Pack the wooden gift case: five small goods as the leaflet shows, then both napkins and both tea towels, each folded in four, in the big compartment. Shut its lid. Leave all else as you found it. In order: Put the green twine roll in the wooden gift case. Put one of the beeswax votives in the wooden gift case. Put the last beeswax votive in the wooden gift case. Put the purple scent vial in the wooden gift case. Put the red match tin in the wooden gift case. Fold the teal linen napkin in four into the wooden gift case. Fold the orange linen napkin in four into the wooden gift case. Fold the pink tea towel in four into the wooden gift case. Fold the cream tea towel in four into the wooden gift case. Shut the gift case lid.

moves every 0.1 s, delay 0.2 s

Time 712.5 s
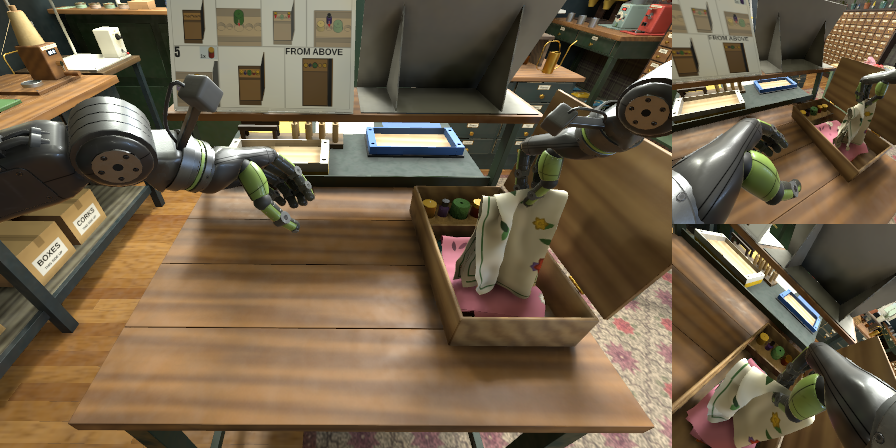C540 R585573360500600500487500599000t515531623i521546624m508546625r487547622l472549609e628529269 L492565337566574488482500402050t515486624i521421625m504420625r488420621l473418609e391543283 E500540

R494477488500502501500 L529486502500491490500
R493478489499502500500 L530486502500491490500
R492480489499502500500 L530487502499491490500
R490483490500502500500 L531487502499491490500
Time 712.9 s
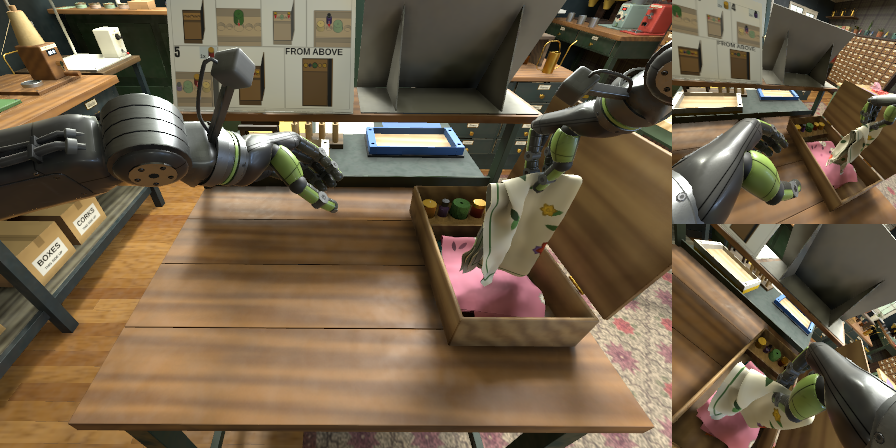C540 R583562355500600501490499599000t515531623i521546624m508546625r487547622l472549609e628525265 L504558339577564497495501400050t515486624i521421625m504420625r488420621l473418609e397540289 E500540

R487486492500502500500 L532488501500491491500
R485491493 L532490501501492492500
R484494494500501500500 L533491502501493492500e522501515
R483497494500502500500 L533492502501493492500e523501514
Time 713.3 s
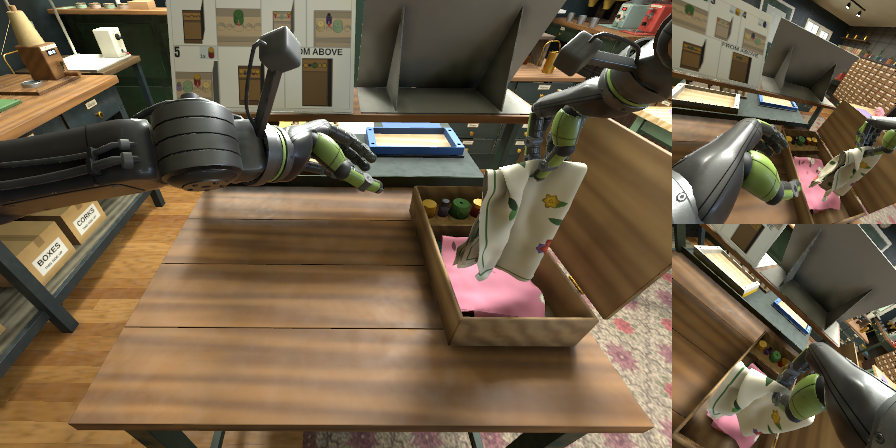C540 R577555352500600500493500600000t515531623i521546624m508546625r487547622l472549609e627522265 L517552341584553507508500400050t515486624i521421625m504420625r488420621l473418609e406540297 E500540

R482498495 L532492501501494493500e523502513
R485499496500501501500 L526494500501495494500e518502509
R489499497 L519496500501496495500
R495500497 L511499500
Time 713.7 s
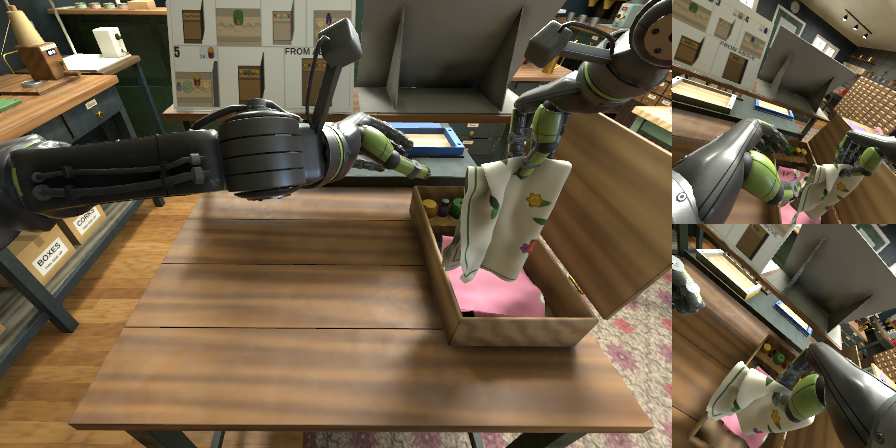C540 R569554350500600500495500600000t515531623i521546624m508546625r487547622l472549609e624518267 L530548342589543516517500401050t515486624i521421625m504420625r488420621l473418609e419540304 E500540

R499500498
hold
hold
hold
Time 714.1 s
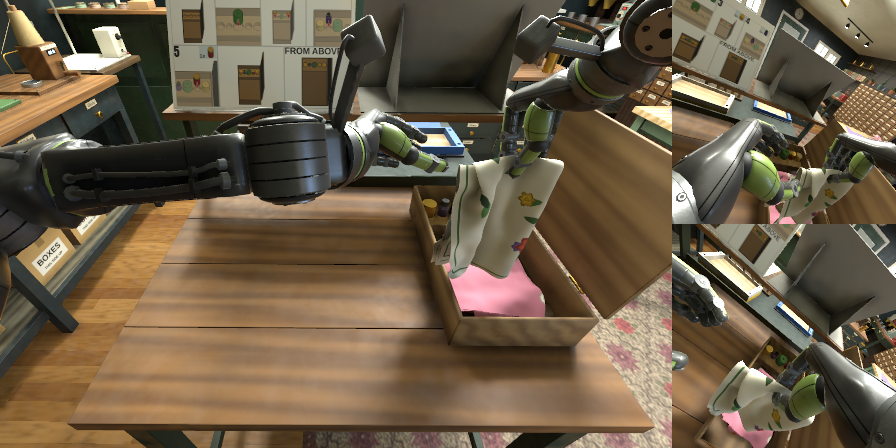C540 R567553349500600500495500600000t515531623i521546624m508546625r487547622l472549609e622517268 L534546343590540518520500402050t515486624i521421625m504420625r488420621l473418609e424540307 E500540

hold
L502501498
hold
hold
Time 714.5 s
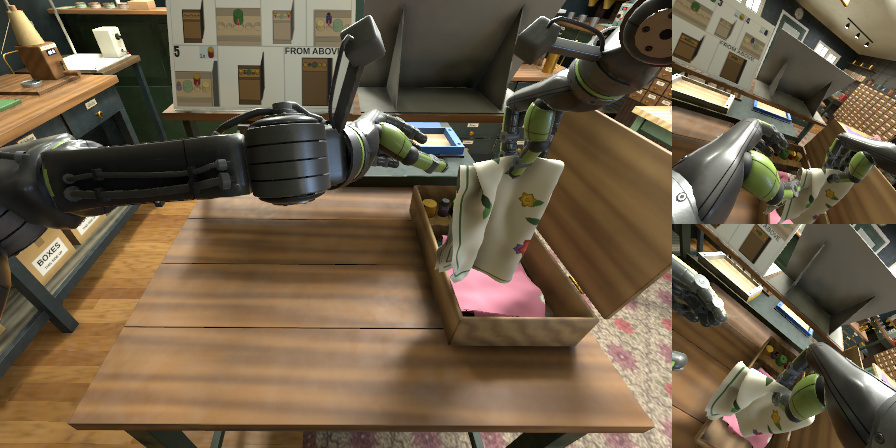C540 R567553349500600500495500600000t515531623i521546624m508546625r487547622l472549609e623517268 L534546343590540518520500402050t515486624i521421625m504420625r488420621l473418609e424540307 E500540

hold
hold
hold
hold
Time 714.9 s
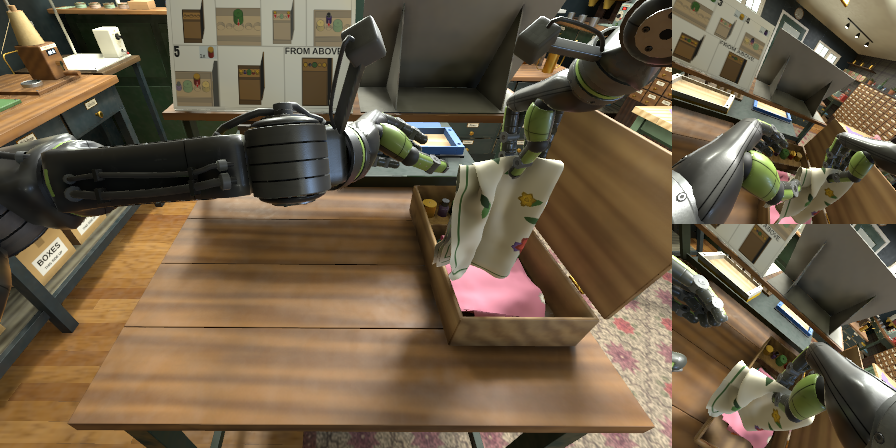C540 R567553349500600500495500600000t515531623i521546624m508546625r487547622l472549609e623517268 L534546343590540518520500402050t515486624i521421625m504420625r488420621l473418609e424540307 E500540

hold
hold
hold
hold
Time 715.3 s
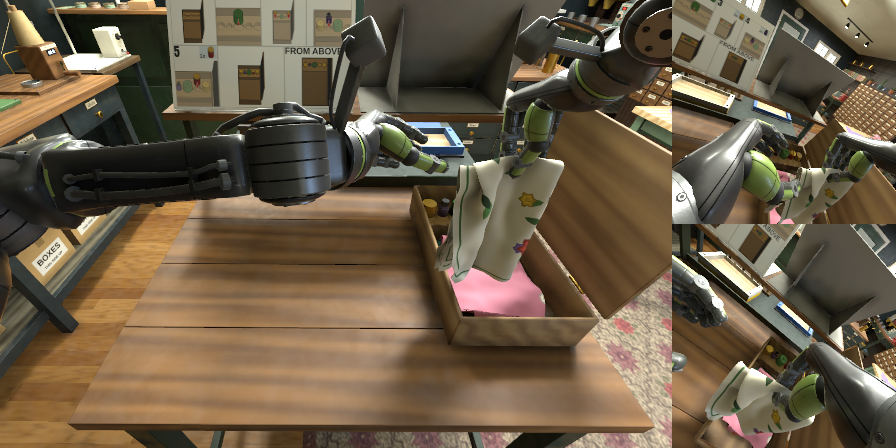C540 R567553349500600500495500600000t515531623i521546624m508546625r487547622l472549609e623517268 L534546343590540518520500402050t515486624i521421625m504420625r488420621l473418609e424540307 E500540

hold
hold
hold
hold
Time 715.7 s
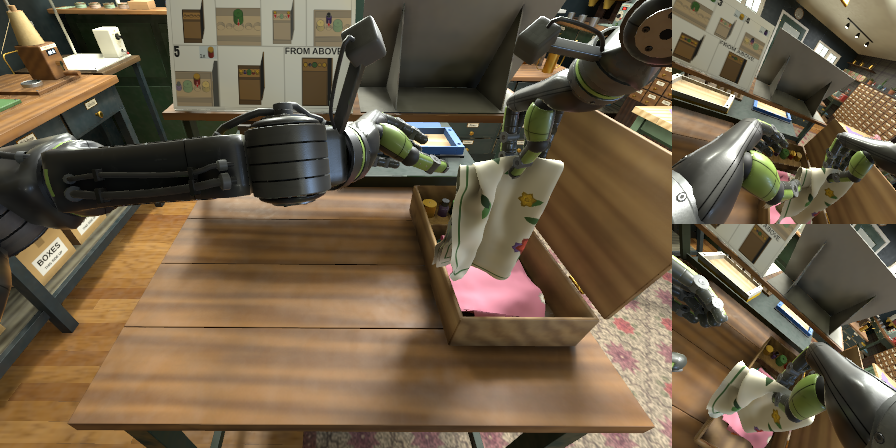C540 R567553349500600500495500600000t515531623i521546624m508546625r487547622l472549609e623517268 L534546343590540518520500402050t515486624i521421625m504420625r488420621l473418609e424540307 E500540

hold
hold
hold
hold
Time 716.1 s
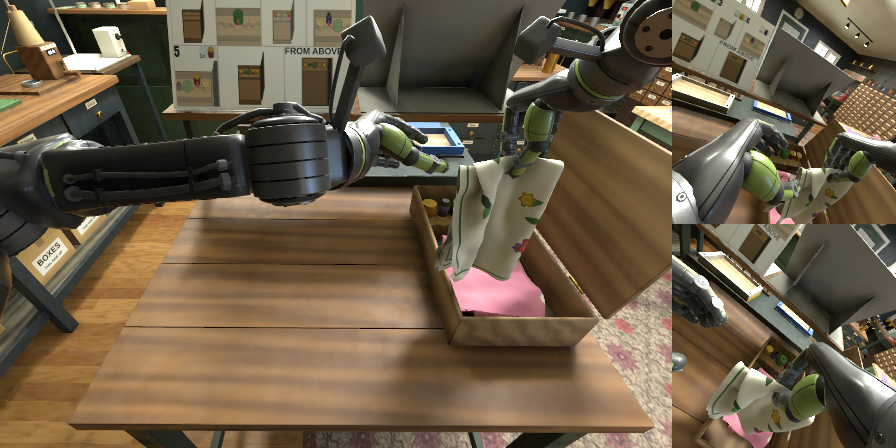C540 R567553349500600500495500600000t515531623i521546624m508546625r487547622l472549609e623517268 L534546343590540518520500402050t515486624i521421625m504420625r488420621l473418609e424540307 E500540

hold
hold
hold
hold
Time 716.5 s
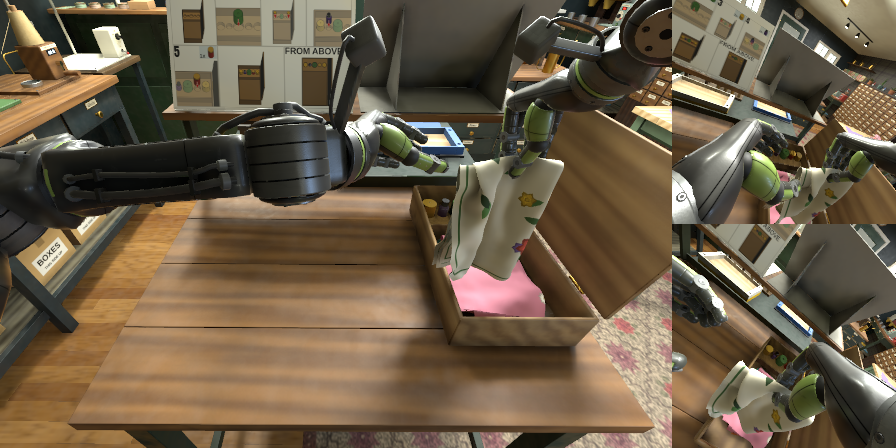C540 R567553349500600500495500600000t515531623i521546624m508546625r487547622l472549609e623517268 L534546343590540518520500402050t515486624i521421625m504420625r488420621l473418609e424540307 E500540

hold
hold
hold
hold
hold
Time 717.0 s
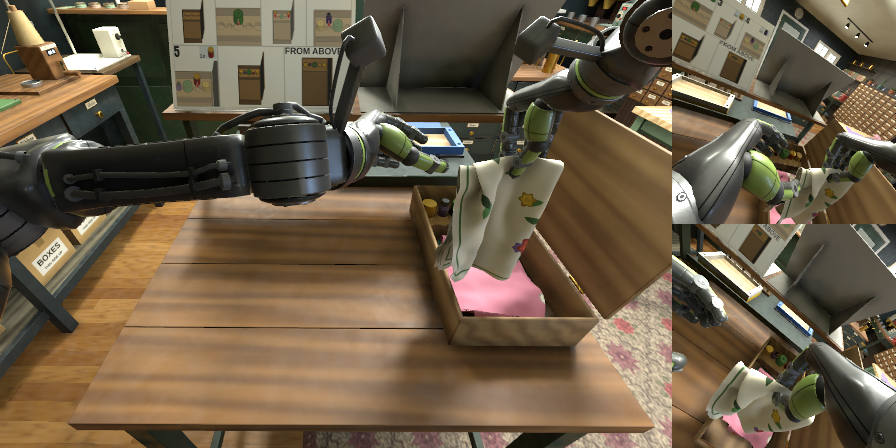C540 R567553349500600500495500600000t515531623i521546624m508546625r487547622l472549609e623517268 L534546343590540518520500402050t515486624i521421625m504420625r488420621l473418609e424540307 E500540

hold
hold
L506503500
L510506500
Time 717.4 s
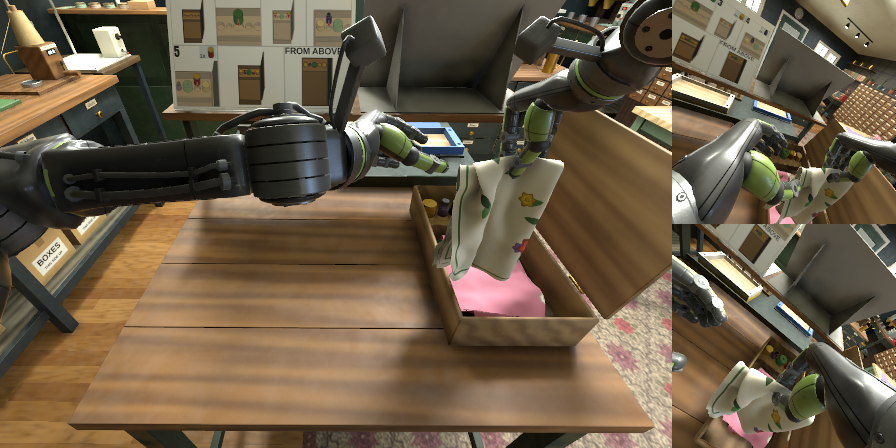C540 R567553349500600500495500600000t515531623i521546624m508546625r487547622l472549609e623517268 L534546343590540518520500402050t515486624i521421625m504420625r488420621l473418609e424540307 E500540

L514509501
L517511503
L519512502
L519512502
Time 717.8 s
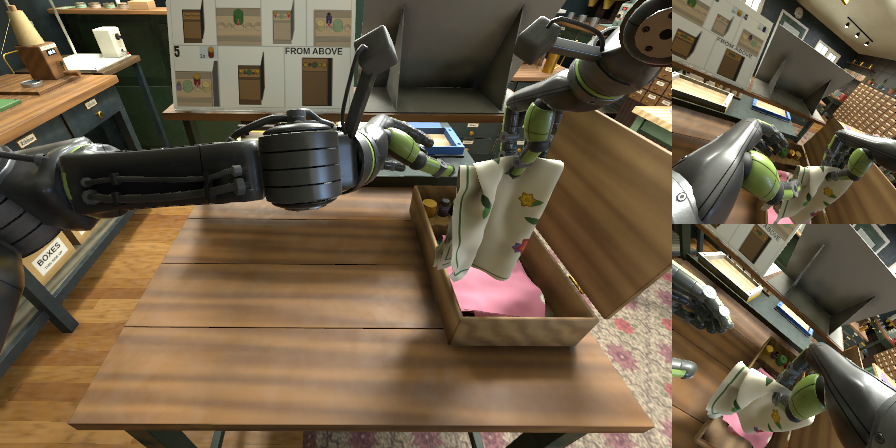C540 R567553349500600500495500600000t515531623i521546624m508546625r487547622l472549609e623517268 L537548343590540518520500402050t515486624i521421625m504420625r488420621l473418609e427542308 E500540

L519512502e510503503
L518511503
L515509502
L511508501
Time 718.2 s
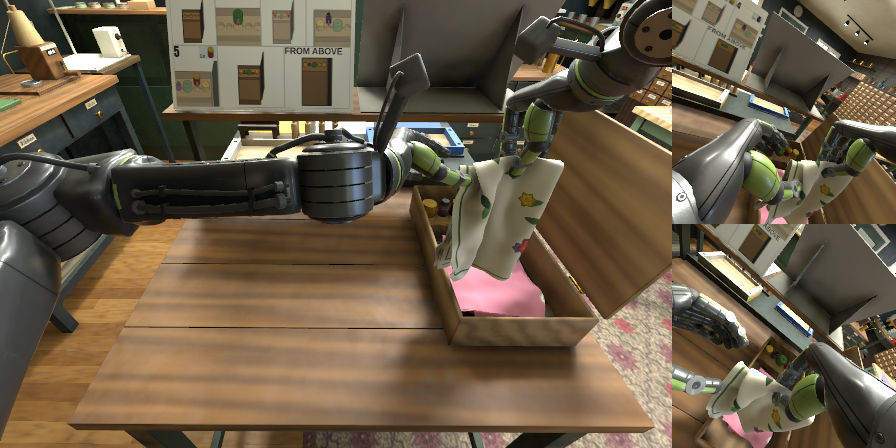C540 R567553349500600500495500600000t515531623i521546624m508546625r487547622l472549609e622517268 L545553345590541518520500402050t515486624i521421625m504420625r488420621l473418609e435545310 E500540

L507504499
hold
hold
hold
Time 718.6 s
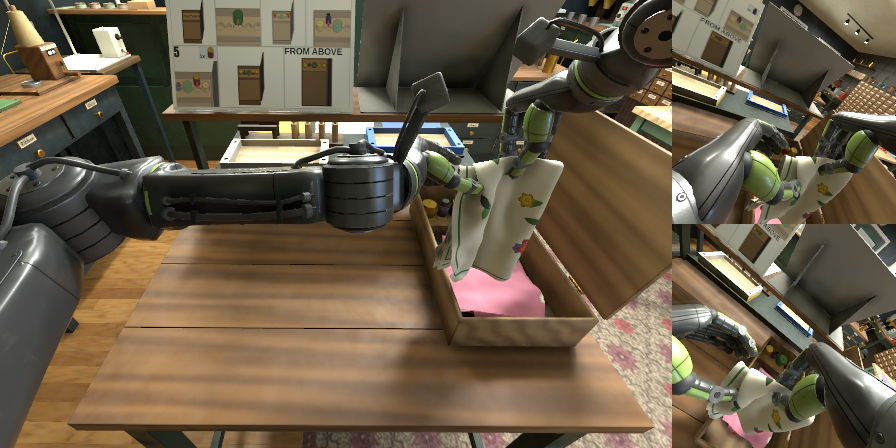C540 R567553349500600500495500600000t515531623i521546624m508546625r487547622l472549609e622517268 L549556346590540518520500402050t515486624i521421625m504420625r488420621l473418609e439546311 E500540

hold
hold
hold
L500501500500499501500t500495500i500505500m500505500r500505500l500504500
L499500500
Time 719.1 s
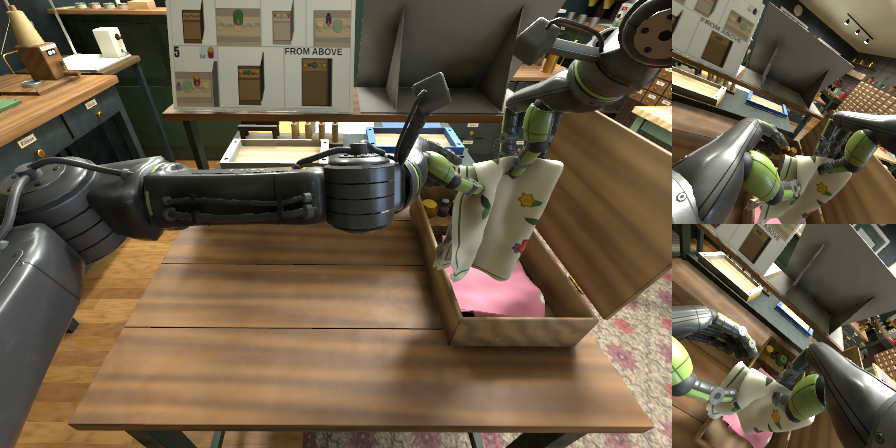C540 R567553349500600500495500600000t515531623i521546624m508546625r487547622l472549609e622517268 L549556345590540518520500402050t515486624i521421625m504420625r488420621l473418609e439546311 E500540

Lt500495500i500505500m500505500r500505500l500504500
L499500499t500496500i500505500m500505500r500505500l500504500
Lt500496500i500505500m500505500r500505500l500504500
L499501499t500496500i500504500m500505500r500505500l500504500
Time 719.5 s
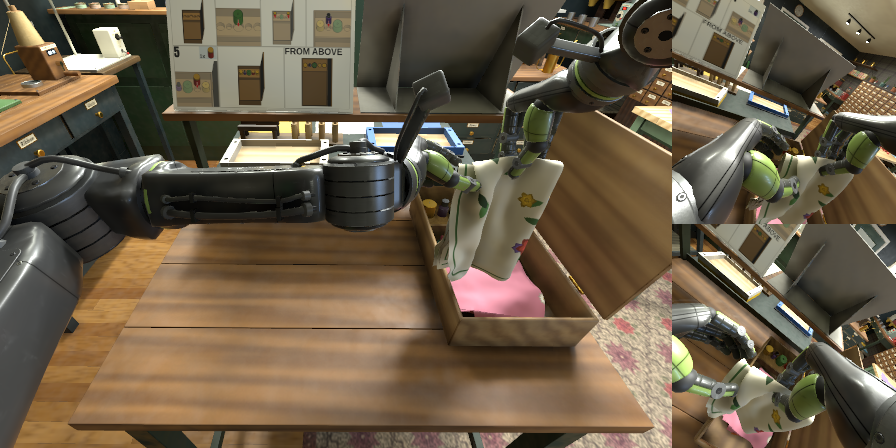C540 R567553349500600500495500600000t515531623i521546624m508546625r487547622l472549609e622517268 L549556346589541519521500402040t515481624i521426625m504426625r488426621l473422609e439546311 E500540

Lt500496500i500505500m500505500r500505500l500505500
Lt500496500i500504500m500505500r500505500l500505500
Lt499495500i500505500m500505500r500505500l500505500
Lt499495500i500505500m500505500r500505500l500505500
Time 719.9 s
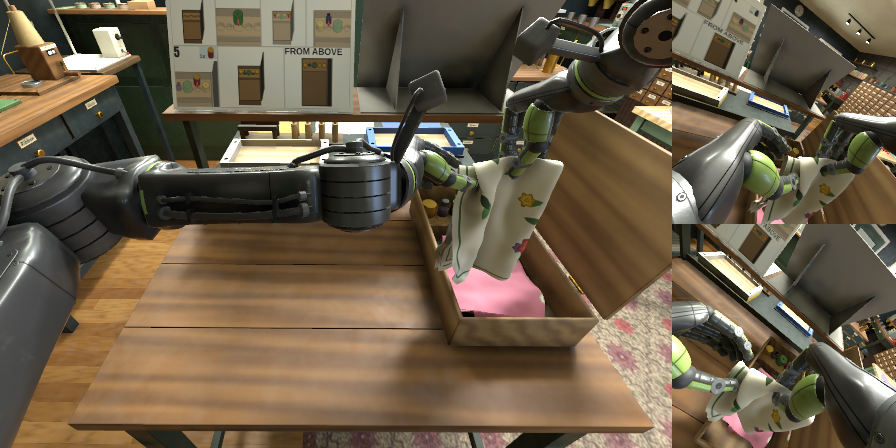C540 R567553349500600500495500600000t515531623i521546624m508546625r487547622l472549609e622517268 L548556346589541519521500402028t516476625i521432625m504433625r488432621l473428609e438546311 E500540

Lt500495500i500505500m500505500r500505500l500505500
Lt500495500i500505500m500505500r500505500l500505500
Lt500495500i500505500m500505500r500505500l500505500
Lt500495500i500505500m500505500r500505500l500505500
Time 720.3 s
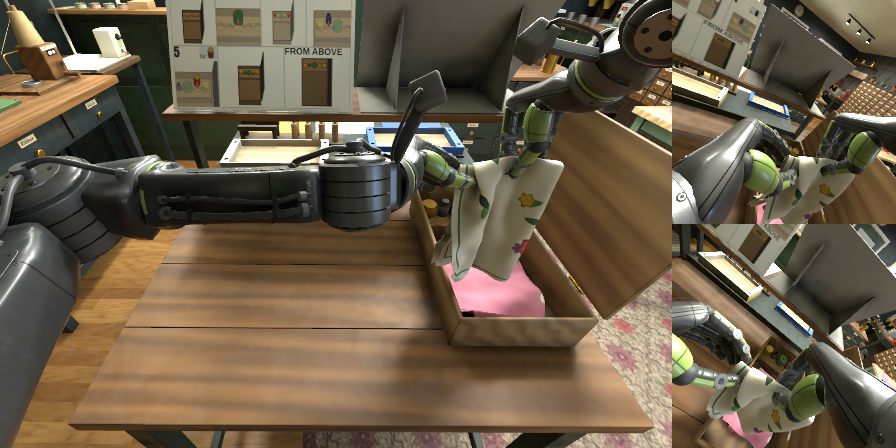C540 R567553349500600500495500600000t515531623i521546624m508546625r487547622l472549609e622517268 L548556346589541519521500402016t515470625i521438625m504439625r488439622l472435609e438546311 E500540

Lt500495500i500505500m500505500r500505500l500505500
Lt500495500i500505500m500505500r500505500l500505500
Lt500494500i500506500m500505500r500505500l500506500
Lt500494500i500506500m500506500r500505500l500506500
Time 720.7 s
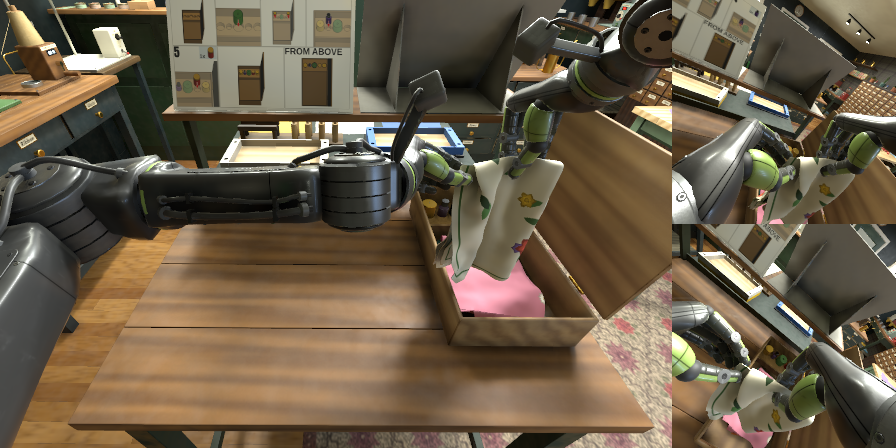C540 R567553349500600500495500600000t515531623i521546624m508546625r487547622l472549609e622517268 L548556346589541519521500402004t515464625i521444626m504445626r488445622l472441609e438546311 E500540

Lt500493499i500507498m500506499r500505500l500506500
Lt500491499i500507498m500505499r500504500l501505500
Lt501488497i500507498m500503499
Lt503476491i499512495m500505497
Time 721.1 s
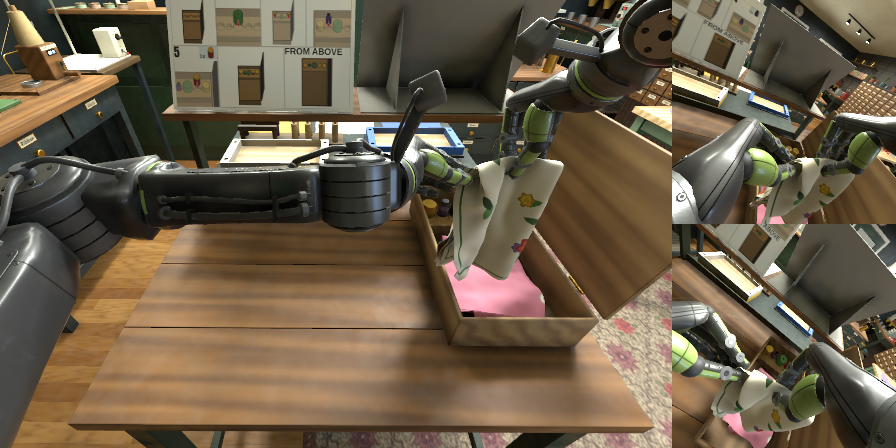C540 R567553349500600500495500600000t515531623i521546624m508546625r487547622l472549609e622517268 L548556346589541519521500402000t514464626i521449626m504451626r488451622l472449610e438546311 E500540

Lt504466485i498518492m501508495
Lt505464483i497520491m501509495
hold
hold
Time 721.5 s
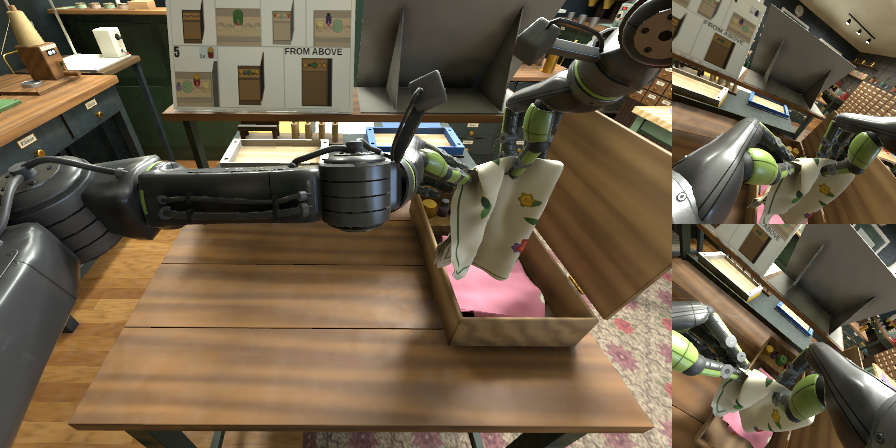C540 R567553349500600500495500600000t515531623i521546624m508546625r487547622l472549609e622517268 L548556346589541519521500402000t514461626i521449626m505452625r488453622l473451609e438546311 E500540

hold
hold
hold
hold
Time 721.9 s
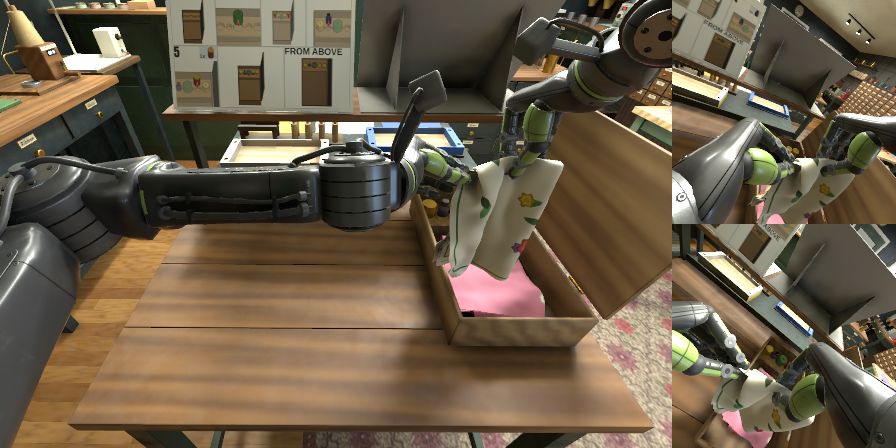C540 R567553349500600500495500600000t515531623i521546624m508546625r487547622l472549609e622517268 L548556346589541519521500402000t514461626i522449626m505452625r488453622l473451609e438546311 E500540

hold
hold
hold
hold
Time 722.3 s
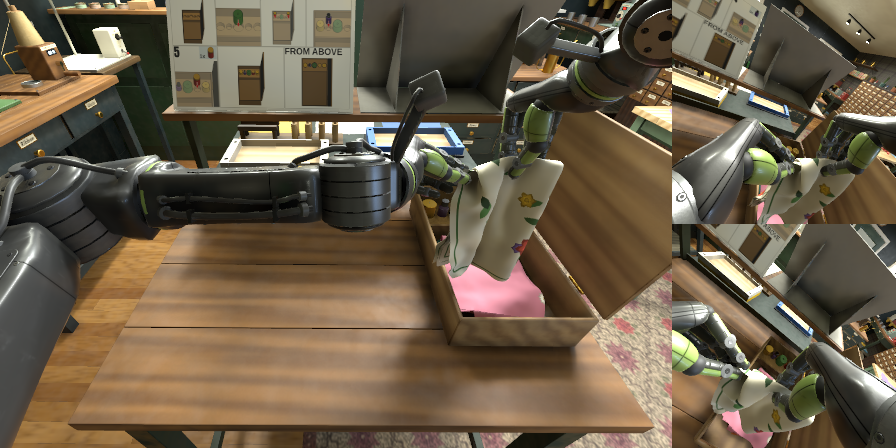C540 R567553349500600500495500600000t515531623i521546624m508546625r487547622l472549609e622517268 L548556346589541519521500402000t514461626i522449626m505452625r488453622l473451609e438546311 E500540

hold
hold
hold
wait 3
L501500500
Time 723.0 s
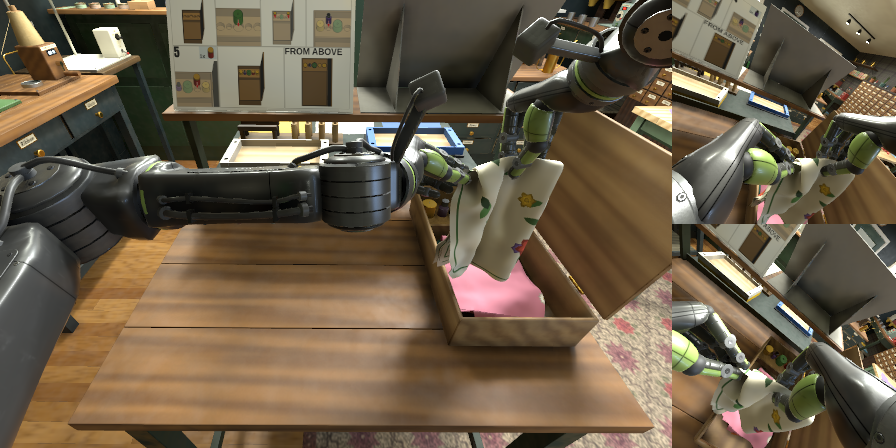C540 R567553349500600500495500600000t515531623i521546624m508546625r487547622l472549609e622517268 L548556346589541519521500402000t514461626i522449626m505452625r488453622l473451609e438546311 E500540

L500500500
L499499499
L498499499
L497499500
L497499500
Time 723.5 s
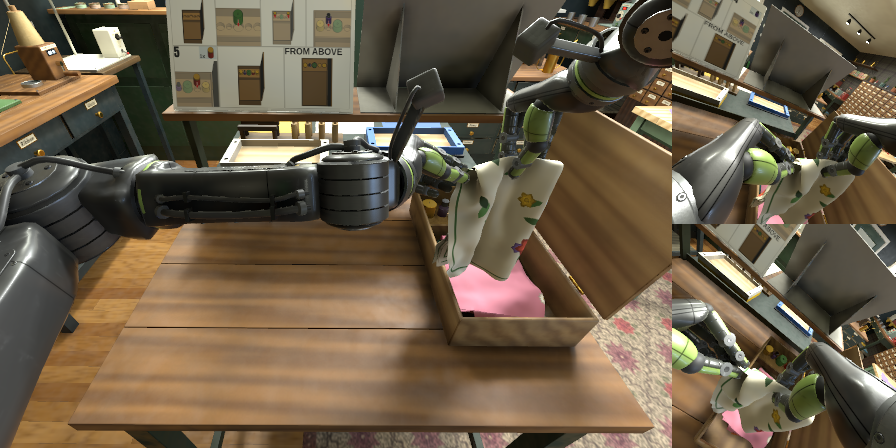C540 R567553349500600500495500600000t515531623i521546624m508546625r487547622l472549609e622517268 L547555346589541519521500402000t514461626i522449626m505452625r488453622l473451609e438546311 E500540

L497498499
L497498499
L497498500
L497498500
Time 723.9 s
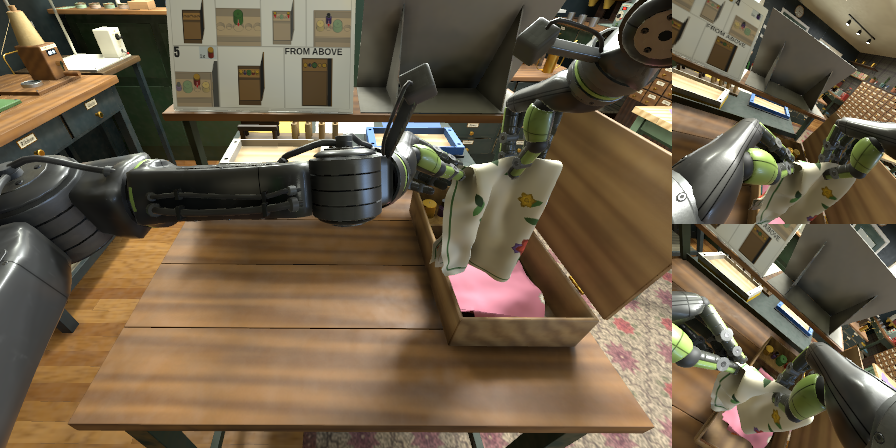C540 R567553349500600500495500600000t515531623i521546624m508546625r487547622l472549609e622517268 L546554346589541519521500402000t514461626i522449626m505452625r488453622l473451609e436546311 E500540

L502501499
hold
R502501499
hold
